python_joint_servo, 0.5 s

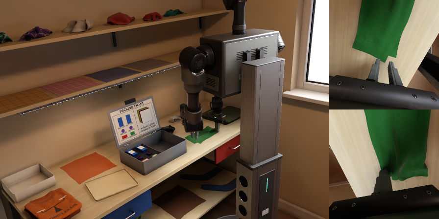R joints 56 20 -106 75 -54 -24 37, 437 -174 795, 0 0 -100, 97 26 0, 0. L joints 9 -5 -23 81 -46 -91 -2, 401 42 828, 1 -1 -100, -95 -31 -1, 22. Torso joints 938. Base. Camera -1119 1072 1746, 82 -44 -36, -50 -86 -7
right.servo_j([0.971, 0.345, -1.848, 1.312, -0.946, -0.420, 0.653])
right.gripper.move(0.000)
left.servo_j([0.166, -0.095, -0.407, 1.408, -0.811, -1.591, -0.030])
left.gripper.move(0.022)
torso.move(0.938)
base.move(0.000, 0.000, 0.000)

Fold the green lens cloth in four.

right.servo_j([0.986, 0.336, -1.837, 1.299, -0.963, -0.407, 0.652])
right.gripper.move(0.022)
left.servo_j([0.222, -0.059, -0.498, 1.295, -0.779, -1.494, -0.037])
